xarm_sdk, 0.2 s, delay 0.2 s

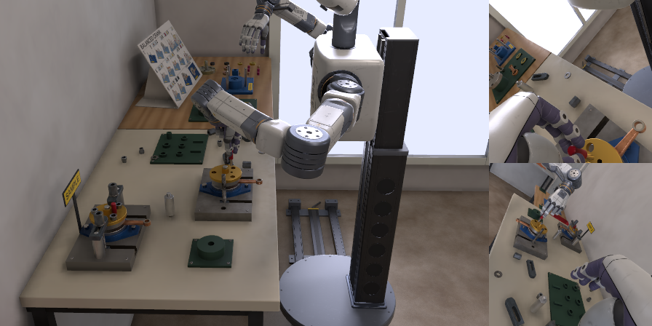R 315 -324 281, 10 29 -95, 33 89 31, 96, tips 15 -12 123, 21 106 124, 4 106 125, -13 107 122, -28 104 102. L 378 231 156, 0 2 -100, 31 95 2, 4, tips 15 -36 124, 24 -54 125, 6 -57 125, -10 -42 58, -22 -41 53. Camera 279 1551 842, 4 -88 -48, -100 -4 -1
right.set_servo_cartesian([315.2, -324.1, 281.0, 162.2, -0.1, 159.9])
right.set_gripper_position(850)
right.move_thumb(15.0, -12.1, 123.1)
right.move_index(21.1, 105.7, 124.2)
right.move_middle(4.0, 106.3, 125.3)
right.move_ring(-12.5, 106.7, 121.6)
right.move_little(-28.1, 104.4, 102.2)
left.set_servo_cartesian([377.5, 231.5, 155.8, 179.0, -0.1, 161.8])
left.set_gripper_position(36)
left.move_thumb(14.6, -36.3, 124.3)
left.move_index(23.7, -53.9, 124.9)
left.move_middle(6.0, -56.7, 125.0)
left.move_ring(-9.6, -42.3, 58.1)
left.move_little(-21.5, -40.7, 52.9)

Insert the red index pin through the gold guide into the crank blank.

right.set_servo_cartesian([315.6, -324.4, 280.7, 162.3, -0.1, 159.9])
right.move_thumb(14.9, -12.0, 123.1)
left.set_servo_cartesian([375.8, 234.7, 143.9, 178.9, -0.2, 161.2])
left.set_gripper_position(0)
left.move_thumb(13.7, -40.2, 123.4)
left.move_index(23.6, -52.8, 124.8)
left.move_middle(6.0, -53.6, 124.0)
left.move_ring(-9.8, -41.8, 58.7)
left.move_little(-21.5, -40.7, 53.9)
